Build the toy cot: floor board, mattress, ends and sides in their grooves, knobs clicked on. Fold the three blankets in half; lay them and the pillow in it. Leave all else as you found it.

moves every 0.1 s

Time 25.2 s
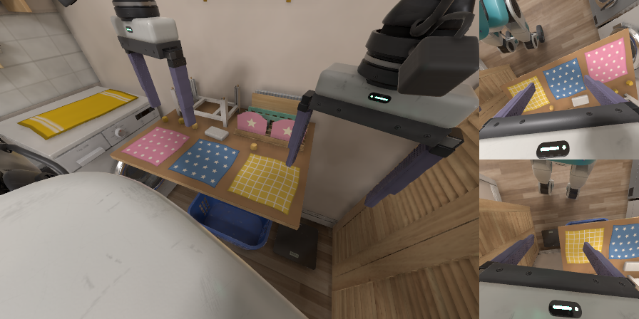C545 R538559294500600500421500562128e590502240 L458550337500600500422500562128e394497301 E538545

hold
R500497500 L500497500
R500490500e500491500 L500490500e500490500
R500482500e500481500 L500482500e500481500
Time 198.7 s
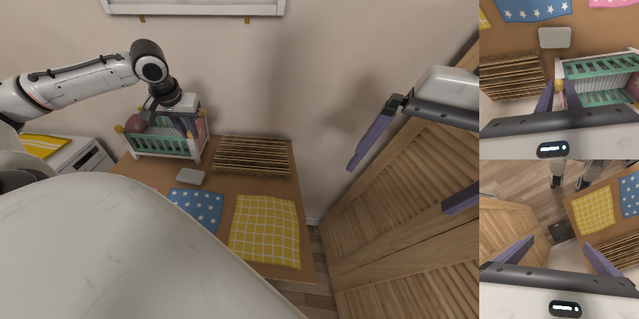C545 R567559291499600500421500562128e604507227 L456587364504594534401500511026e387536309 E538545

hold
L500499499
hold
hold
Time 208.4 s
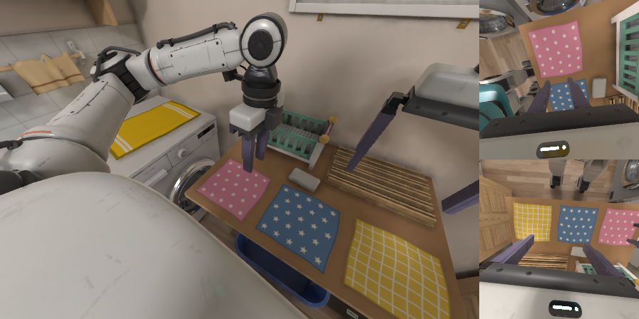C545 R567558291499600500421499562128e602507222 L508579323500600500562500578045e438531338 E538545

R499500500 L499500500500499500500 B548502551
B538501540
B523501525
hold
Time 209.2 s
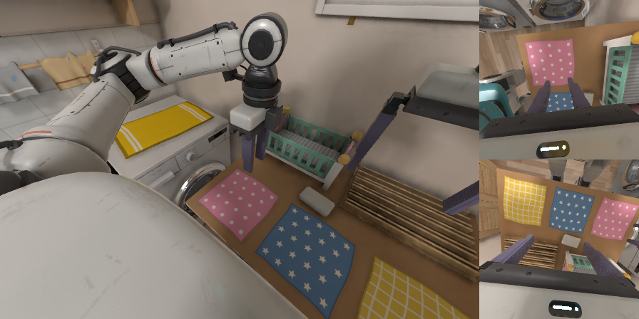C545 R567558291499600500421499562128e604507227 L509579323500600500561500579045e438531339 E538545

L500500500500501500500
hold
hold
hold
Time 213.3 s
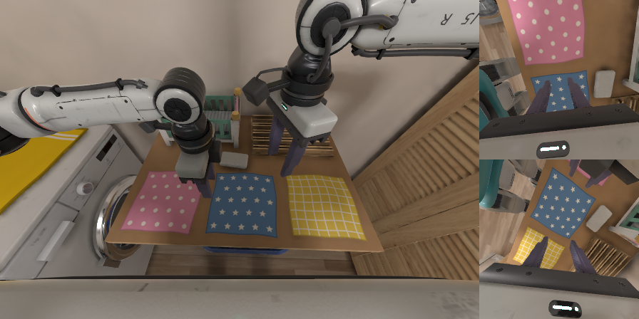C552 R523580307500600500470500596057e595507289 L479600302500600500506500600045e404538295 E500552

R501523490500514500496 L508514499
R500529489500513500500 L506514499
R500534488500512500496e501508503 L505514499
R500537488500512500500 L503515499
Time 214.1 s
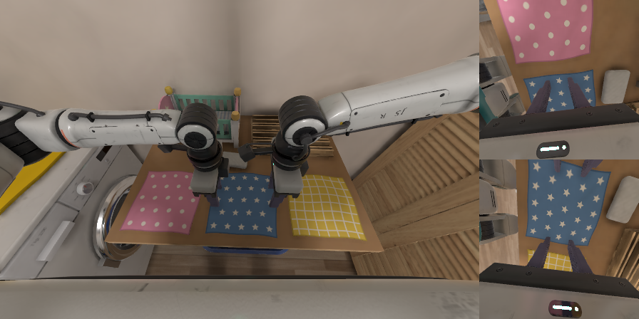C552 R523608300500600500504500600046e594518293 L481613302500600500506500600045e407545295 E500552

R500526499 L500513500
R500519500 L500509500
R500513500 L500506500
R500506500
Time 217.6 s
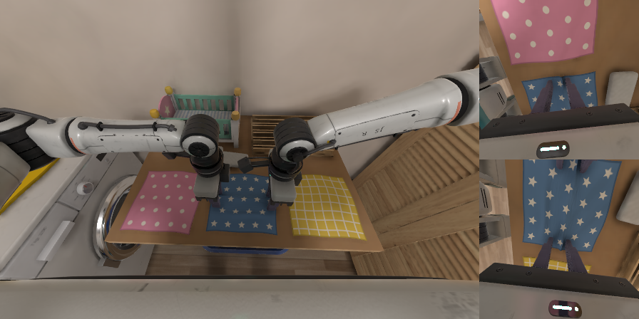C552 R523618300501600500506500600032e592523295 L482618302500600500506500600033e407548295 E500552

hold
R500502500500500501495 L500503501500500500493
hold
hold
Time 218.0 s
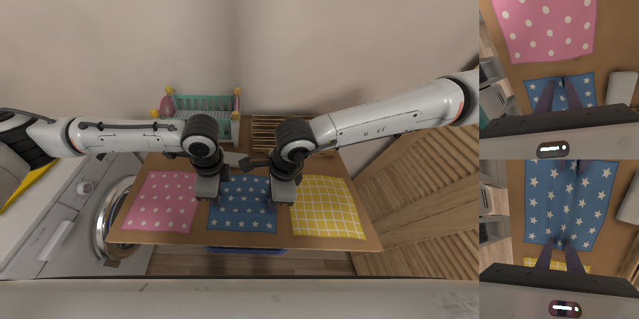C552 R523618299500600500505500600028e593523295 L482618302500600500506500600027e407547295 E500552

R501503501 L499502500
R501503501500500500492 L499502500500500500494
hold
L500503501
hold
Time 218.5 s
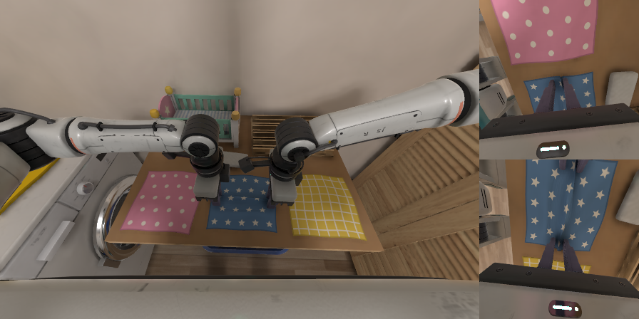C552 R523618300500600500505500600021e593523295 L482618302500600500506500600021e407548295 E500552

R500503500500500500495 L500503501500500500493
hold
hold
L500502500
R501503500500500500493 L500502500500500500494
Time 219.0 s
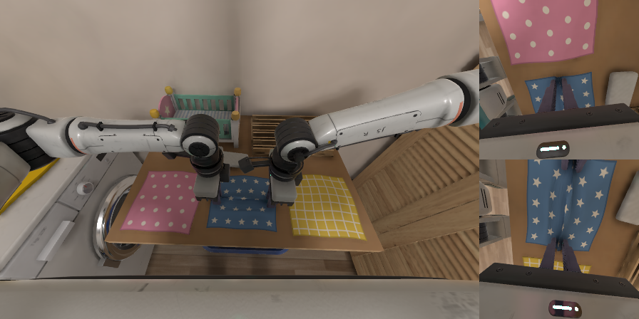C552 R523618300500600500505500600010e593523295 L482618302500600500506500600010e407547295 E500552

hold
L499503501
hold
R501503501500501500497 L499503501500500500497
L500503501500500500497
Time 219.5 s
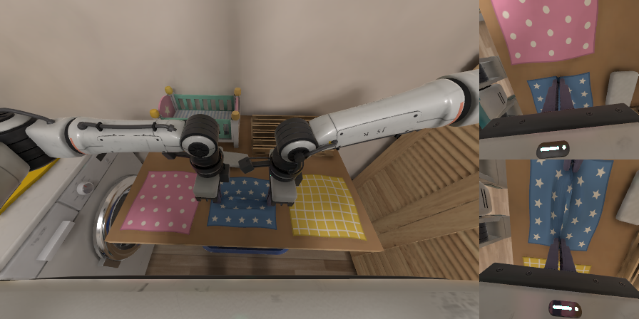C552 R523618300500600500506500600004e593523295 L482618302500600500506500600005e407548295 E500552

R501503501500500499503 L499503502500499500503
hold
R501503501500500500495 L499503502500500500495
hold
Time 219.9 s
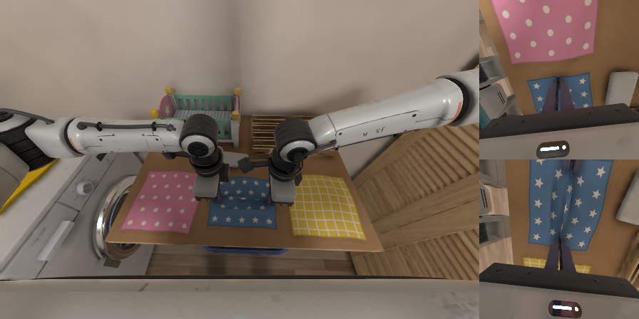C552 R523618300500600500506500600005e593523295 L482618302501600500506500600006e407548295 E500552

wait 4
L499503501
R501502500
hold
hold
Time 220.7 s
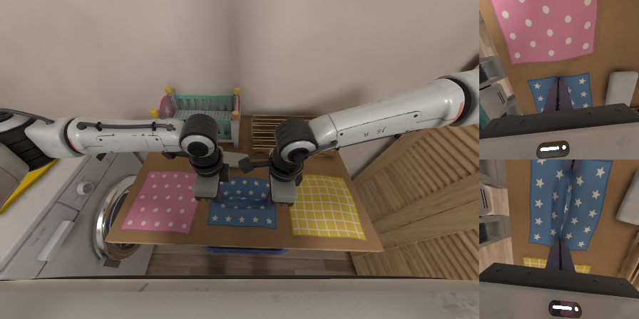C552 R523618299500600501506499600002e593523295 L482618302501600500506500600003e407548295 E500552

R501499501 L499500501
R501496501 L499497501
R501491500 L499491501
R501486500 L499485500500500501500
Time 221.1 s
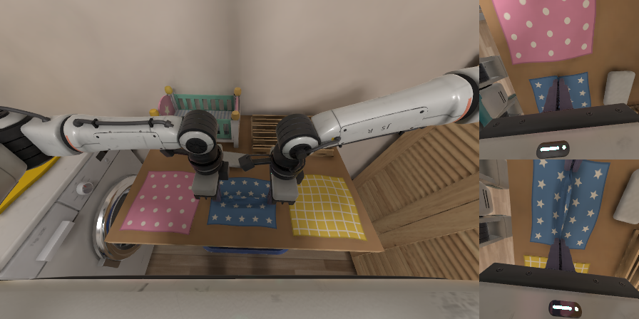C552 R523615299500600501506499600002e593522294 L482615302501600500506500600003e406547295 E500552

R501482501 L499481501
R501480502499500499500 L500480502
R500479502 L500480502501499501500
R500480502 L500480503
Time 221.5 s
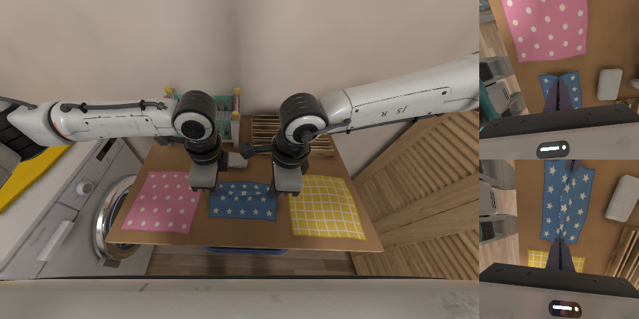C552 R523606300500600500506500600002e594518293 L482606303500600501505499600003e407542296 E500552

R501480505501500500500 L500480505501500500500
R501480507 L500480507502500500500
R500481509502500500500 L500481509
R501482511 L500482511502500500500
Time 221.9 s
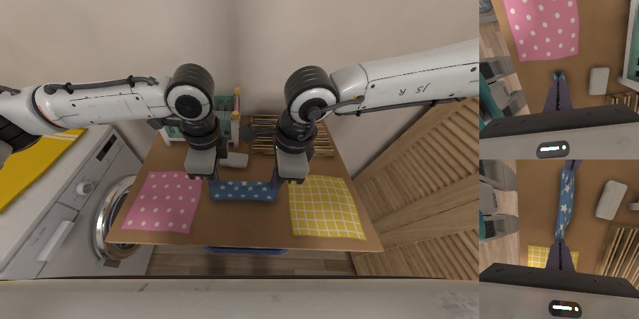C552 R523597303500600502506498600002e596514291 L482598306500600503505497600003e407538296 E500552

R501484512502500499500e499489497 L500484512502500500500
R501487511502500499500 L500487511
R500492508 L500491508501500501500
R500495506501500500500 L500494506
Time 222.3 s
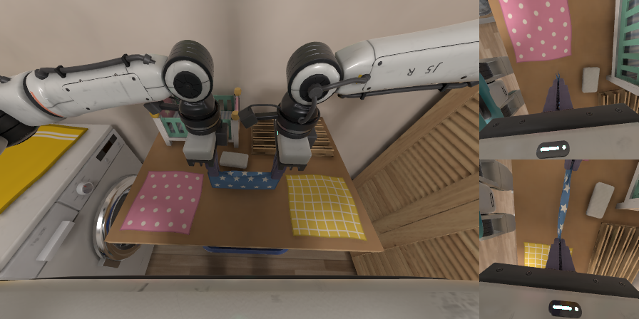C552 R523592308501600504506496600002e595510290 L482592310499600505505495600003e408535297 E500552

R501497503 L500497503501500500500
L500499501
R500500500
hold
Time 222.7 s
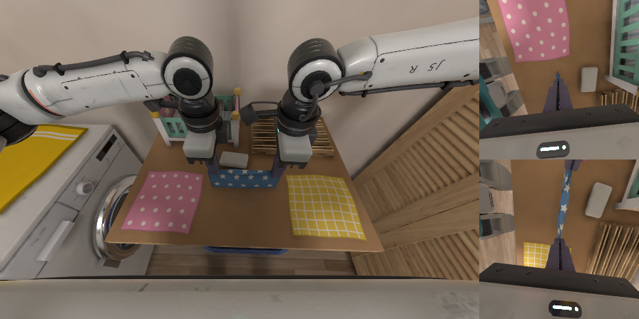C552 R523592308500600505506495600002e595510290 L482592311500600505505495600003e408534297 E500552

hold
hold
hold
hold
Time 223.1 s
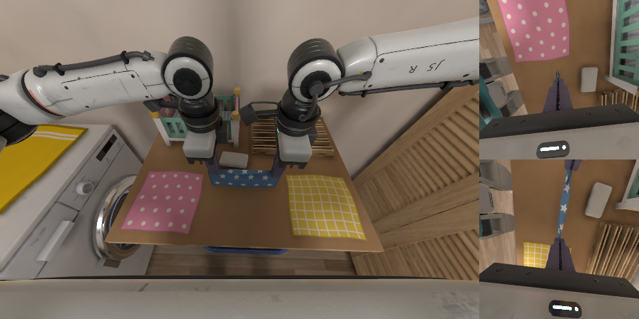C552 R523592308500600505506495600002e595510290 L482592311500600505505495600003e408534297 E500552

hold
hold
hold
hold
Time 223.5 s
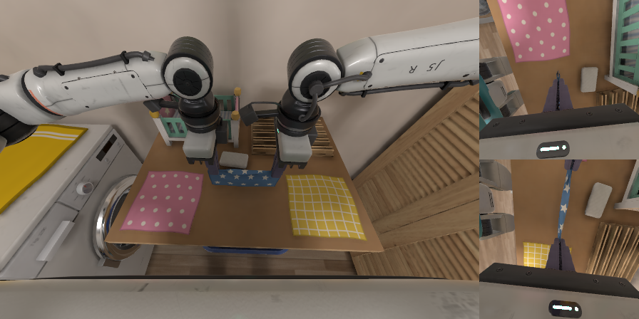C552 R523592308500600505506495600002e595510290 L482592311500600505505495600003e408534297 E500552

R500502502 L500501502501500500500
R500504504501500500500 L500503504
R500506505502500500500 L500506506502500500500
R501508506503500500500 L500508506503500500500
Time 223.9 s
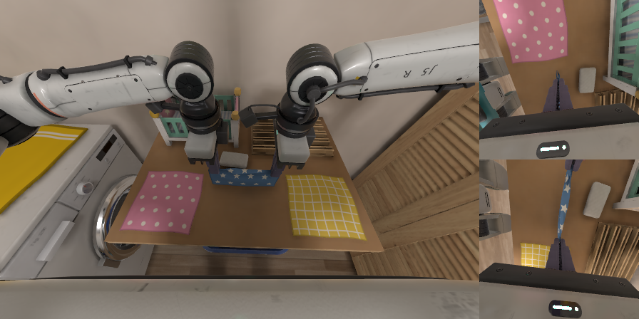C552 R523594310500600507506493600002e595511290 L482594313500600508505492600003e408535297 E500552

R501510504503500499500 L500510504503500500500
R500512501504500499500 L499512501504500500500
R500513497504500500500 L499513497504500500500
R500513494504500500500 L500513493504500500500e495504498
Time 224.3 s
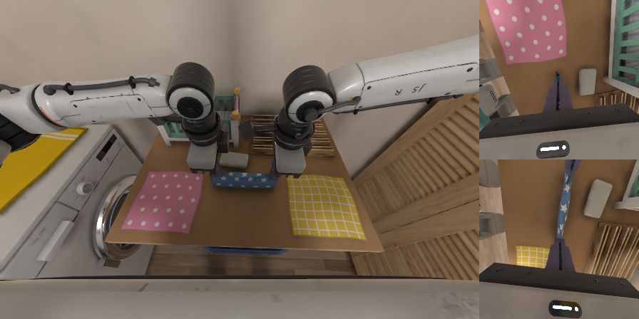C552 R524599310501599512506488599002e595513291 L482599312500599513505487599003e408537296 E500552

R500512493505500500500 L500513492505500500500e497502499
R500512492505500500500 L499513492505500500500
R500512492504500500500 L499512492504500500500
R500510492504500499500e495499504 L500510492503500499500
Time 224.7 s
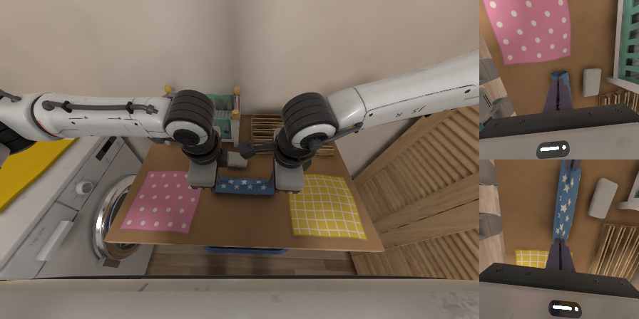C552 R523604307501598519506481598002e594514292 L482604309500598520506480598003e406538296 E500552

R500511490504500499500e495498504 L499511491503500500500
R500511490504500500500 L499510491504500500500
R500510490504500500500 L500510490504500500500
R500509490504500500500 L500509490504500500500
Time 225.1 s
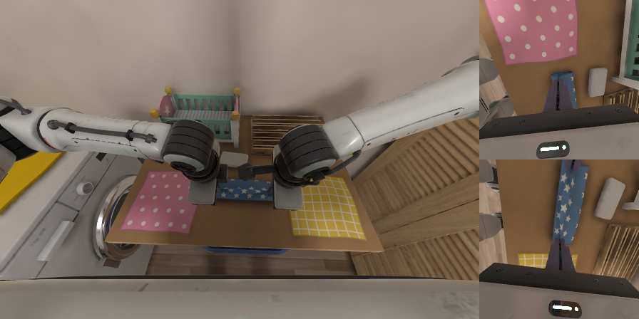C552 R523609302501597525506475597002e592515294 L482609305501597525505475597003e406541295 E500552

R500508489503500499500 L499509489504500500500
R500508489503500499500 L499508489504500500500
R500508489504500500500 L499507489504500500500
R500507488504500500500 L500507488504500500500
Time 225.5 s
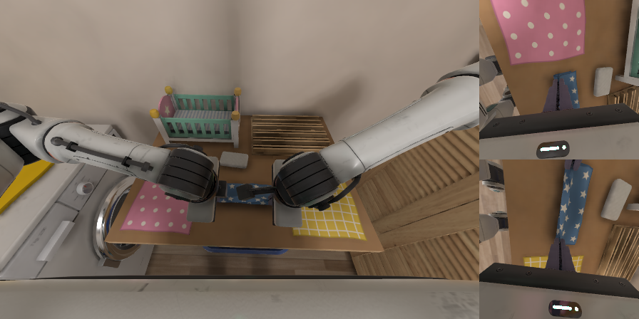C552 R523612298502595530505470595002e588517296 L481612300501595531505469595003e407544296 E500552

R500506487504500499500 L500506488504500500500
R500506488504500499500 L499506488504500500500
R500505489503500500500 L499505489503500500500
R500504490502501500500 L500504491502500500500
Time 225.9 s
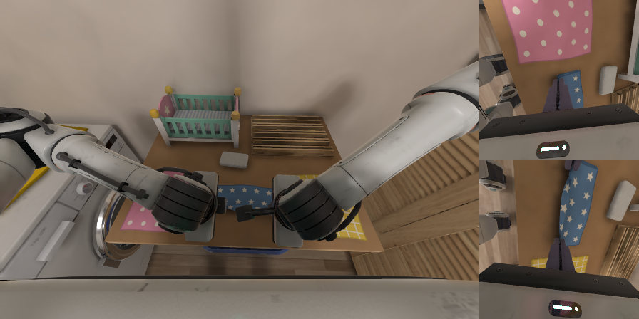C552 R523615292502594535505465593002e583520298 L481615295502593536505464593003e410547296 E500552

R500503493502500500500 L500502493502500500500
R500502495 L499502495
hold
hold
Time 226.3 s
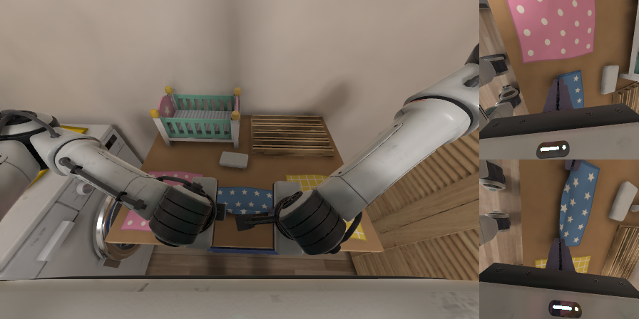C552 R523615290502593537505463593002e581521299 L481615293502593537505463593003e411548296 E500552

hold
R501500500500500499513 L500500500500500500513
R501499500 L500499500
hold
hold
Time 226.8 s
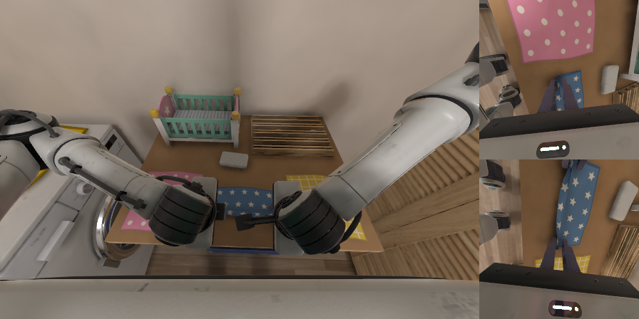C552 R523615290503593537505463593015e581521299 L481615293502593537505463593016e411548296 E500552

R499499500500500500514 L500499500500500500514
hold
R500499500500500500505 L500498500500500500504
R500499500
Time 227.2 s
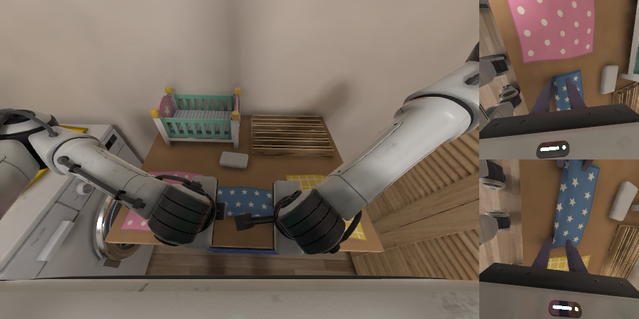C552 R523615290503593537505463593034e581521299 L481615293502593537505463593034e411548296 E500552

R500497500 L500497500
R500494500499500501500 L500495500499500500500
R500490500498500501505 L500491499498500500505
R501486500497500500500e508485494 L501486499497500501500
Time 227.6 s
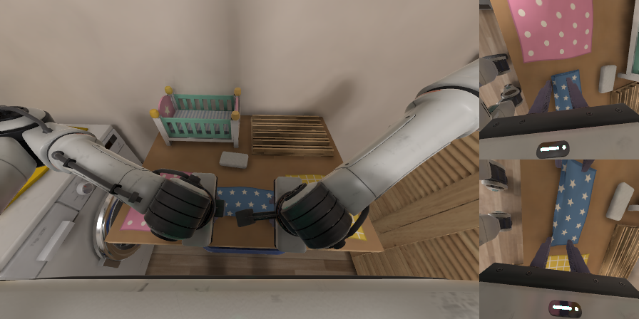C552 R523611290502594535505465594039e583519298 L481611293502593535505464593039e410546297 E500552

R502483500495500500506 L502483500495500501506
R502483500494501500500 L503482500494500500500
R504485501494501500500 L504484501494500500500
R506487502494500500500 L506488502493500500500
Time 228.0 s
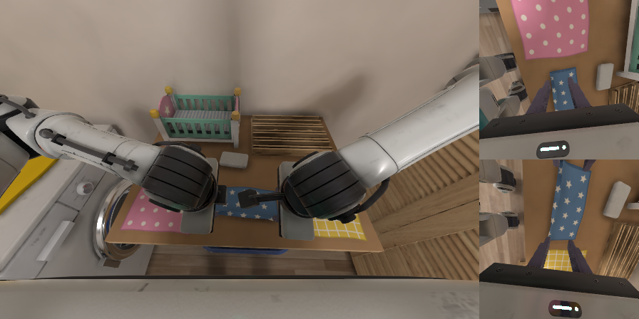C552 R525604290502596526506473596045e589513294 L483604293501596527505473596045e410542297 E500552

R510490504493500501500 L511490504493500501500
R515492506493500501500 L516492506494500501500
R519494507494500500500 L518494507495500500500
R519496507495500500500 L518496507495500500500
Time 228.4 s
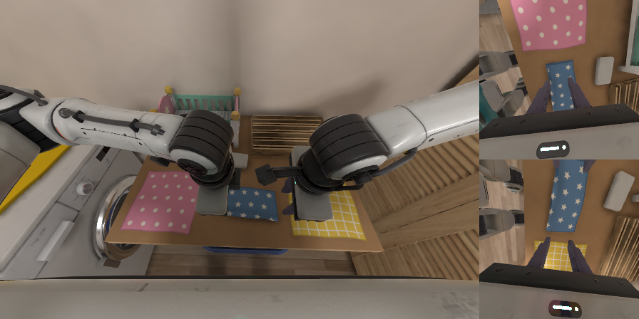C552 R530601293501598518506482598045e601512288 L488601295500598519505481598045e415540299 E500552

R516498506496500500500 L515498506496500500500
R512499505497500500500 L512499505498500500500
R507500503 L507499503499500500500
hold
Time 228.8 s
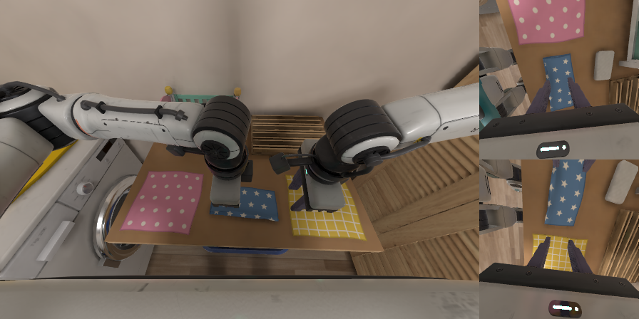C552 R536601295501599513506487599045e607514283 L494600297500599514506486599045e420540301 E500552

R500500500 L500500501
hold
hold
R504500501 L504500500499500500500
R508500501499500500500 L509500500
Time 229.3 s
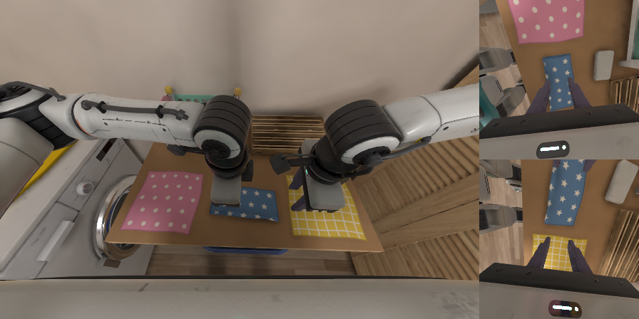C552 R536601295501599513506487599045e608514283 L494600297500599514506486599045e421540301 E500552

R514500500 L514500500499500500500
R519500500498500500500e517501484 L519501500498500500500
R524501500498500500500 L524501500498500500500
R527501501497500500500 L527501501498500500500
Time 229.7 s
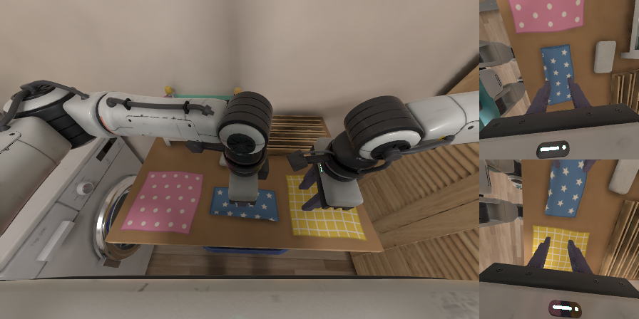C552 R544601295500599511506489599045e616515276 L503601298500599511506489599045e429540302 E500552

R528501501497500500500 L527501501497500500500
R527501501497500500500 L526501501497500500500
R526502501 L526501501498500499500
R525502501498500499500 L525502501498500499500
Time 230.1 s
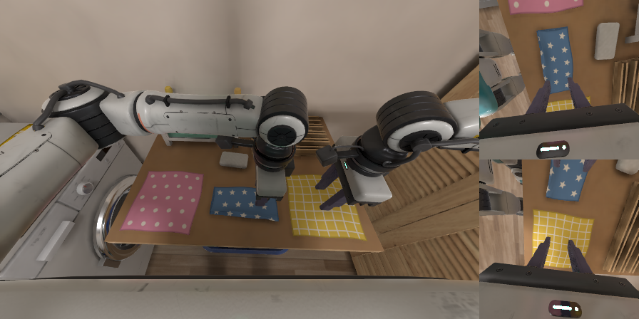C552 R556601295500600507506493600045e625520265 L514601298499600507505493600045e440541303 E500552

R524502501497500499500 L525502501498500500500
R524502501497500500500 L524502501497500500500
R524503501497500500500 L523503501
R523503501497500500500 L523503501498500499500
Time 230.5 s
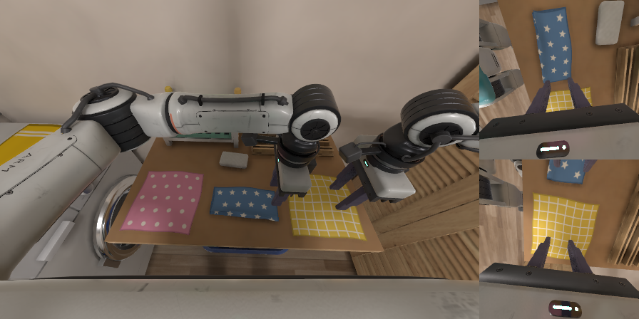C552 R566602296500600502506498600045e630524256 L525602299499600503505497600045e451542302 E500552

R522503501 L522503501498500500500
R522505502498500499500e507503485 L522504502498500500500
R524509503 L523509502
R523514503 L523514503
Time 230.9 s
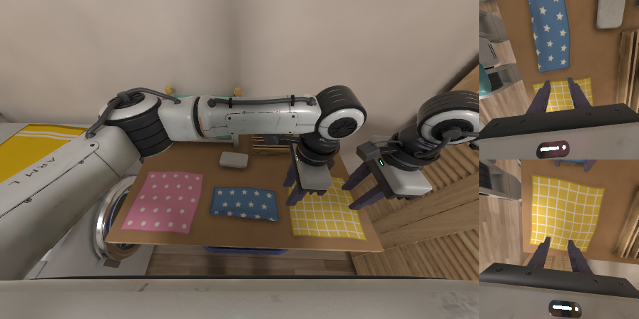C552 R577605297500600499505501600045e633527249 L535605299499600500505500600045e461543299 E500552

R520518502 L520518502
R515520502 L515520502e512504495
R507519501 L508519502e506504497
R502517500 L502517501e502509498
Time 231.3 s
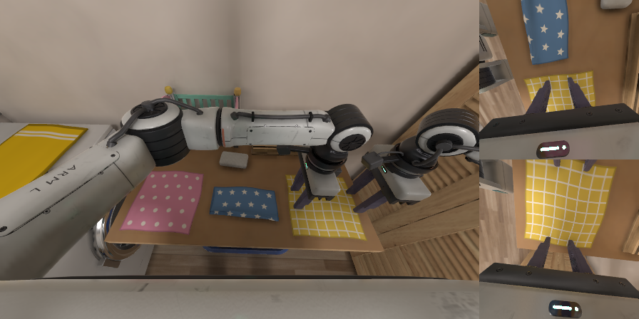C552 R583613298500600499505501600045e634530246 L541613300499600500505500600045e467545297 E500552

R500513500 L500513500e499508499
R500509500 L500509500
R500504500 L500505500
hold
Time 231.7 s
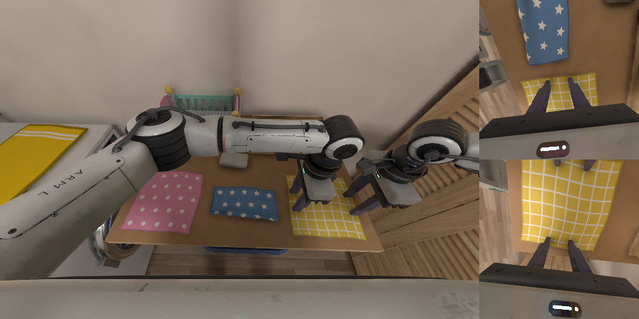C552 R583617297501600499506501600045e634530247 L541617300499600500505500600045e467548297 E500552

R499500500
hold
L500500500
R500501500 L500502500
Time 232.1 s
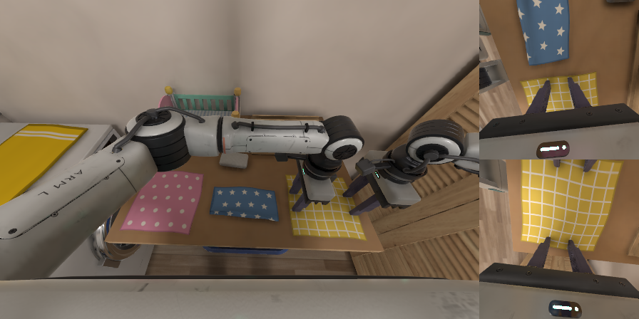C552 R583617297501600499506501600045e634530247 L541617300499600500505500600045e467548297 E500552

L500503500
R500501500 L500504500
R500502500 L500504500
L500505500
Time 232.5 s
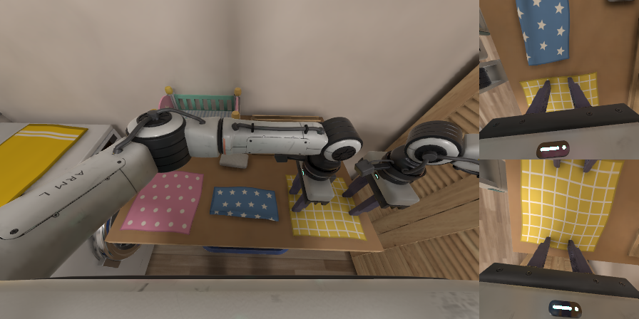C552 R583618298501600500506500600045e634531247 L541618300499600500505500600045e467548297 E500552

hold
R501502500
hold
R501503500 L500504500
hold
hold
R501502500500500500491 L500504500500500500492
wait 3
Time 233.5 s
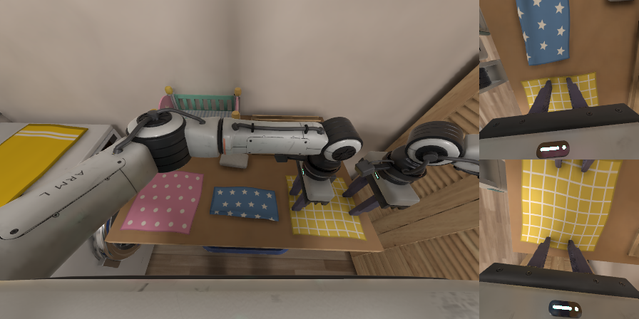C552 R583618298501600500506500600039e634531247 L542618300499600500505500600038e467548297 E500552

R501503500
R501503501499500500503
R501503501499500500496 L500504501500500500494
hold
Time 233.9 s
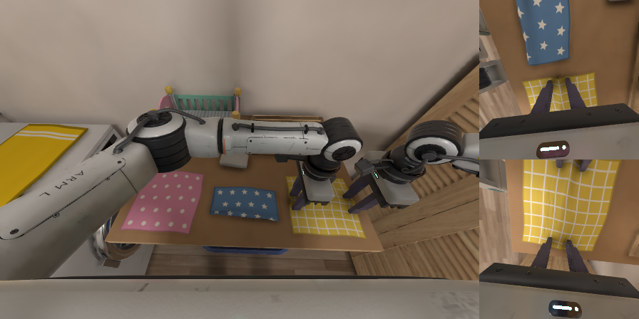C552 R583618298501600499505501600036e634530247 L542618300499600500506500600033e467548297 E500552

hold
hold
hold
hold
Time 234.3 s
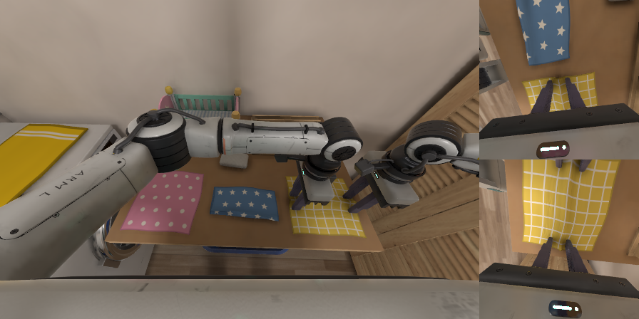C552 R583618298501600500505500600034e634531247 L542618300499600500506500600033e467548297 E500552

R500503499500500501492 L500504501500500500493
hold
hold
hold
